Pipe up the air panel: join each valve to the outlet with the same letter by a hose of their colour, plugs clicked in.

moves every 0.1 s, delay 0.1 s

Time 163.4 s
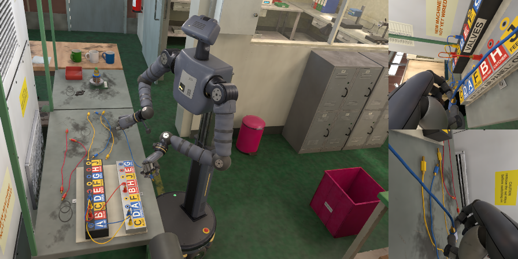C534 R426783655463577551418498443002t519534607i518557608m507545563r490542556l478542551e450734723 L484778551521574436585519550002t518466606i519443608m507455563r490458556l478459551e567748560

R473462471495498493500r500501500e479495482 L480451493500500512500t503476484i505522483
R475462471493498495500 L476454492499500515500
R476461471491497496500 L472457490498500517500
R477460471490497497500 L469459488499500516500
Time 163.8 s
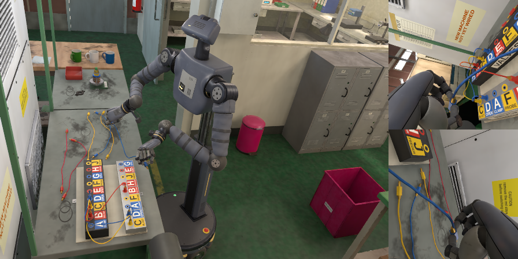C534 R415766641471585544419503441002t517534607i518557608m507545563r490543556l478542550e441732715 L474756547507576436580534550003t518466607i519443608m507455563r490457556l478459551e561747557

R479459471488497499500 L466461487500501514500e474494492
R483461472486497501500 L465462487501501511500e469492491
R486465475487497501500 L465462486503501507500e465490493
R491474482490497501500 L466461487505502504500e461488495
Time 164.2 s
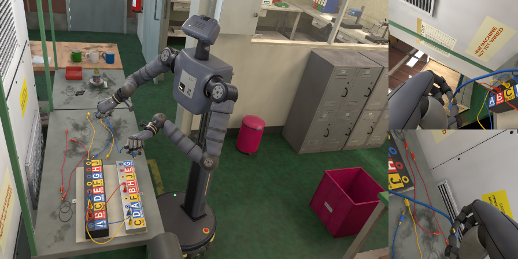C534 R406749628471592527422494437002t517534607i518557608m507545563r490543556l478542550e435730707 L460738541491575435571551549003t518466607i519443608m507455563r490457556l478459551e550744553

R496488492 L466460487506502501500e458484495
L465463487508501498500e454479497
L463469486510501494500
L467479487511501493500
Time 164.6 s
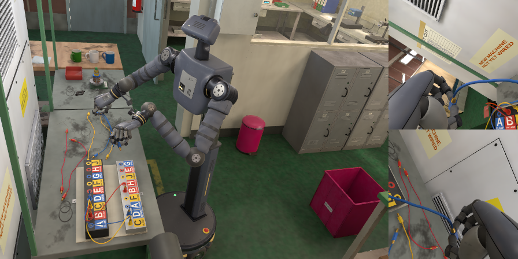C534 R404742622470594518424489436002t517534607i518557608m507545563r490543556l478542550e433729704 L442720534489582444571545553002t518466607i519443608m507455563r490457556l478459551e525734550

L476492490510500493500
L486500494506500495500
L495501498
R501499500
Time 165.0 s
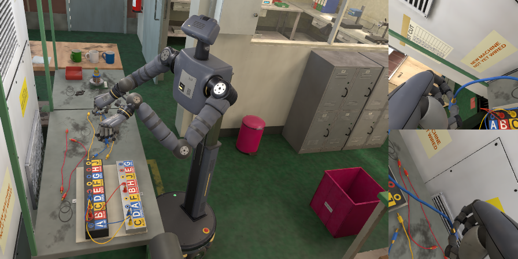C534 R404742622471594518424489436002t517534607i518557608m507545563r490543556l478542550e433729704 L433717530497589455575532558002t518466607i519443608m507455563r490457556l478459551e517729551

L501500500
L501500500500500500500
hold
R500502500 L500502500
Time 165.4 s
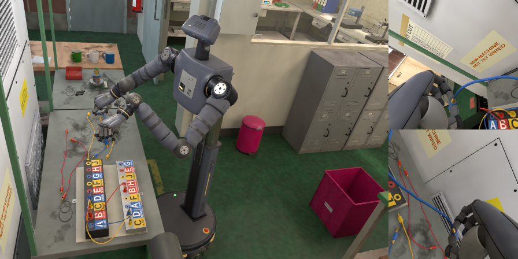C534 R404742622470594518424489436002t517534607i518557608m507545563r490543556l478542550e433729704 L433717530497589455575532558002t518466607i519443608m507455563r490457556l478459551e517729551

R501507500e499507501 L500508500e500507499
R501514500e499515500 L501515500e500515498
R500520500e500520501 L500520499e500520499
R499525500e502521502 L499525499e502523501
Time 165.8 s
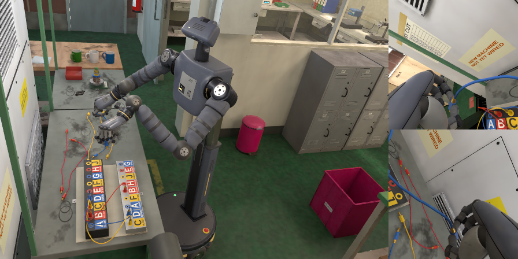C534 R404746622470594518424489436002t517534607i518557608m507545563r490543556l478542550e433732704 L434721530497589455575532558002t518466607i519443608m507455563r490457556l478459551e517732550

R500526500e502521502 L500525500e502523501
R501521500e500521500 L501521501e501521500
R501518500e499520500 L501518500e500520500
R500518500e500520500 L500518500e499519500
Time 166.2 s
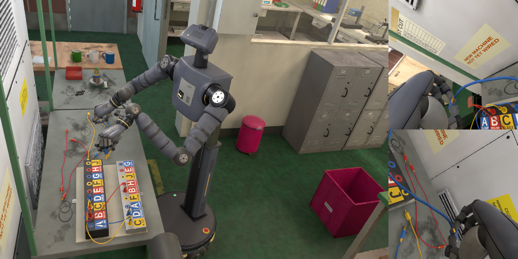C534 R404756622471594518424489436002t517534607i518557608m507545563r490543556l478542550e434741705 L433731530497589455575532558002t518466607i519443608m507455563r490457556l478459551e518742551

R500520500e500520500 L500520500e500520500
R500520500e500520500 L500521500e500520500
R500520500e500520500 L500520500e500520500
R500519500e500520500 L500518500e499519500
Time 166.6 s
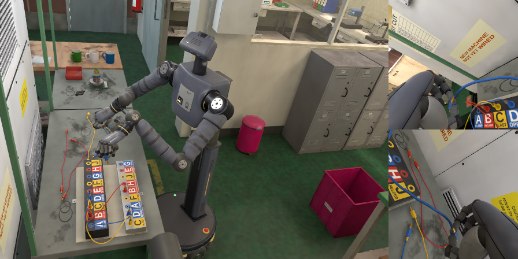C534 R404765622470594518424489436002t517534607i518557608m507545563r490543556l478542550e434750705 L433740530497589455575532558002t518466607i519443608m507455563r490457556l478459551e518751551

R500516500e499519499 L500516500e498518499
R500510500e497516498 L500511500e497515499
Rt501511494i502488493
R501501500
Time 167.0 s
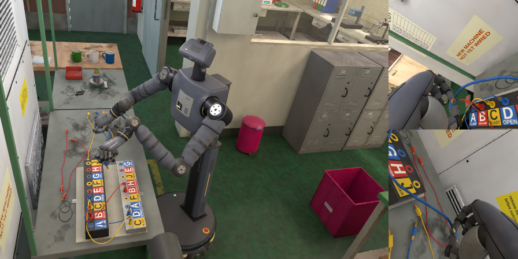C534 R404772622470594518424488436002t517534607i518557608m507545563r490543556l478542550e433758704 L433747530497589455575532558002t518466607i519443608m507455563r490457556l478459551e517758550

R501500500
R501501500
hold
hold
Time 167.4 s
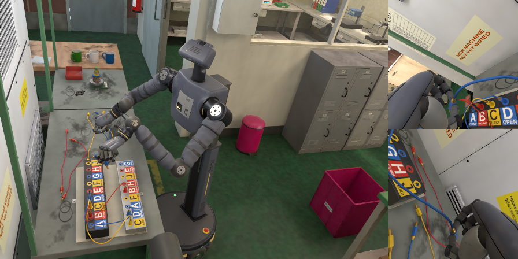C534 R404772622470594518424488436002t517534607i518557608m507545563r490543556l478542550e433759704 L433747530496589455575532558002t518466607i519443608m507455563r490457556l478459551e517759550

hold
R498498489496498497500 L499495488504500504500e505494486
R495496476491496494500 L497490475509500508500e509491479
R493494466488495493500 L496486464511500511500e509492483
